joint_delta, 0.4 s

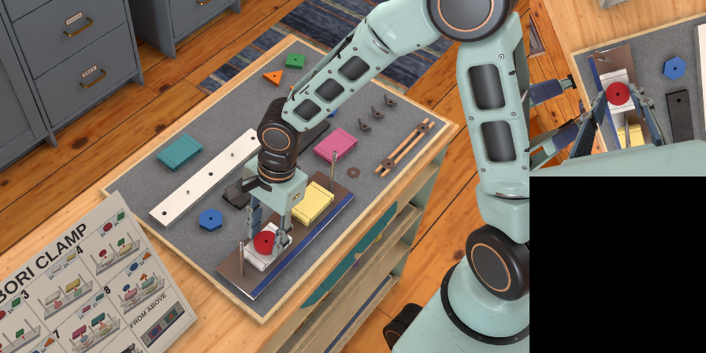R joints 19 28 32 126 -15 30 -67, 410 93 78, 0 12 -99, 100 0 0, 47. Torso joints 310. Base. Camera 0 572 1064, 40 -47 -79, -75 -66 0

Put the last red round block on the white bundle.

R501499500501500499499515
